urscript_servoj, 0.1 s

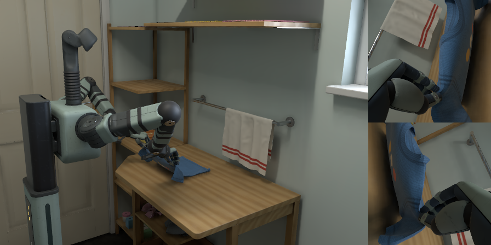R joints 121 45 29 134 -4 44 -85, 471 -133 101, 41 -2 -91, 71 63 31, 0, tips 13 38 102, 17 49 105, 4 46 105, -11 43 102. L joints 121 48 29 135 -4 44 -87, 470 140 106, 42 0 -91, -72 60 -33, 0, tips 13 -35 103, 16 -47 106, 3 -45 105, -11 -40 102. Torso joints 669. Base. Camera -392 -1494 726, 54 80 -25, 83 -56 1
servoj([2.1130, 0.7838, 0.5007, 2.3336, -0.0673, 0.7693, -1.4907]) # right
rq_move(255) # right
set_thumb([0.013, 0.038, 0.102]) # right
set_index([0.017, 0.049, 0.105]) # right
set_middle([0.004, 0.046, 0.105]) # right
set_ring([-0.011, 0.043, 0.102]) # right
servoj([2.1121, 0.8435, 0.5054, 2.3513, -0.0784, 0.7704, -1.5252]) # left
rq_move(255) # left
set_thumb([0.013, -0.035, 0.103]) # left
set_index([0.016, -0.047, 0.106]) # left
set_middle([0.003, -0.045, 0.105]) # left
set_ring([-0.011, -0.040, 0.102]) # left
set_torso([0.669])
set_base([0.000, 0.000, 0.0000])

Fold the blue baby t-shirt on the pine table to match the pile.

servoj([2.1078, 0.7869, 0.4990, 2.3376, -0.0747, 0.7742, -1.5007]) # right
set_thumb([0.015, 0.052, 0.095]) # right
set_index([0.016, 0.037, 0.100]) # right
set_middle([0.004, 0.041, 0.103]) # right
servoj([2.1067, 0.8465, 0.5039, 2.3550, -0.0863, 0.7751, -1.5358]) # left
set_thumb([0.015, -0.053, 0.095]) # left
set_index([0.017, -0.033, 0.101]) # left
set_middle([0.004, -0.040, 0.103]) # left
